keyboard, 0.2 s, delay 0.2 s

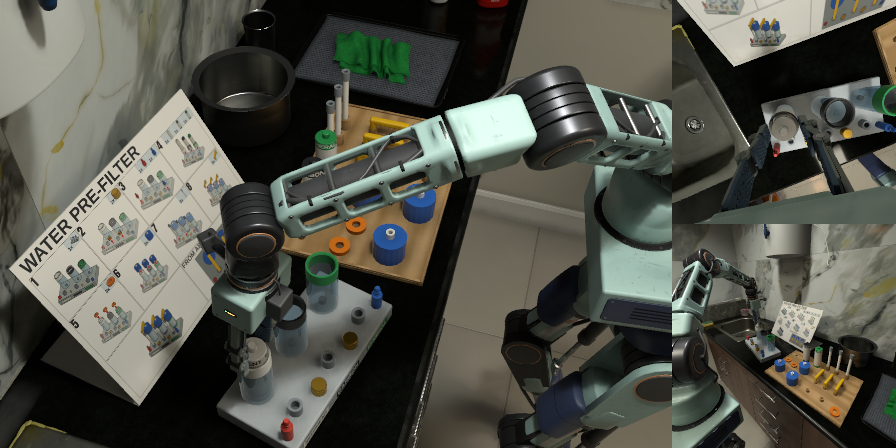R -115 924 578, -8 100 5, 48 0 88, 51. Base. Camera 1082, 0 75 66, 100 0 0

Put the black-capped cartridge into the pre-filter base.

> r7 z4
